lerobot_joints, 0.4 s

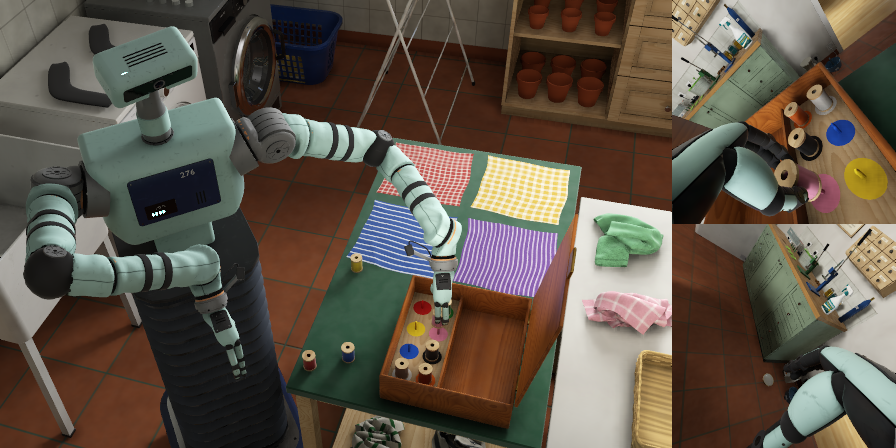R joints 103 33 -99 117 -150 90 -90, 404 5 270, 0 0 -100, 100 0 0, 81, tips 13 -10 103, 18 89 104, 3 90 105. L joints -8 64 0 90 97 -55 -16, 376 501 112, -1 -1 -100, -94 35 0, 25, tips 13 -20 105, 18 -58 105, 3 -58 105. Torso joints 366. Base. Camera 1386 -110 1550, -68 25 -69, 39 92 -5
{"right_j1.pos": 102.9, "right_j2.pos": 32.7, "right_j3.pos": -99.3, "right_j4.pos": 117.5, "right_j5.pos": -150.3, "right_j6.pos": 89.6, "right_j7.pos": -90.4, "right_grip.pos": 100, "right_thumb_x.pos": 12.6, "right_thumb_y.pos": -10.4, "right_thumb_z.pos": 103.3, "right_index_x.pos": 17.8, "right_index_y.pos": 89.0, "right_index_z.pos": 104.3, "right_middle_x.pos": 3.4, "right_middle_y.pos": 89.6, "right_middle_z.pos": 105.3, "left_j1.pos": -8.2, "left_j2.pos": 63.6, "left_j3.pos": -0.5, "left_j4.pos": 90.2, "left_j5.pos": 97.2, "left_j6.pos": -55.2, "left_j7.pos": -16.5, "left_grip.pos": 31, "left_thumb_x.pos": 12.9, "left_thumb_y.pos": -20.4, "left_thumb_z.pos": 104.6, "left_index_x.pos": 18.0, "left_index_y.pos": -58.2, "left_index_z.pos": 104.8, "left_middle_x.pos": 3.4, "left_middle_y.pos": -57.9, "left_middle_z.pos": 105.3, "t1.pos": 366.4, "forward.pos": 0.0, "left.pos": 0.0, "turn_left.pos": 0.0}

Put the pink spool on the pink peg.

{"right_j1.pos": 102.9, "right_j2.pos": 32.6, "right_j3.pos": -99.2, "right_j4.pos": 117.4, "right_j5.pos": -150.3, "right_j6.pos": 89.5, "right_j7.pos": -90.4, "right_grip.pos": 100, "right_thumb_x.pos": 12.6, "right_thumb_y.pos": -10.3, "right_thumb_z.pos": 103.3, "right_index_x.pos": 17.8, "right_index_y.pos": 89.0, "right_index_z.pos": 104.3, "right_middle_x.pos": 3.4, "right_middle_y.pos": 89.6, "right_middle_z.pos": 105.3, "left_j1.pos": -8.2, "left_j2.pos": 63.1, "left_j3.pos": -0.8, "left_j4.pos": 90.0, "left_j5.pos": 96.4, "left_j6.pos": -54.8, "left_j7.pos": -16.6, "left_grip.pos": 12, "left_thumb_x.pos": 11.9, "left_thumb_y.pos": -31.4, "left_thumb_z.pos": 101.6, "left_index_x.pos": 17.6, "left_index_y.pos": -51.5, "left_index_z.pos": 104.2, "left_middle_x.pos": 3.2, "left_middle_y.pos": -53.2, "left_middle_z.pos": 104.3, "t1.pos": 366.5, "forward.pos": 0.0, "left.pos": 0.0, "turn_left.pos": 0.0}
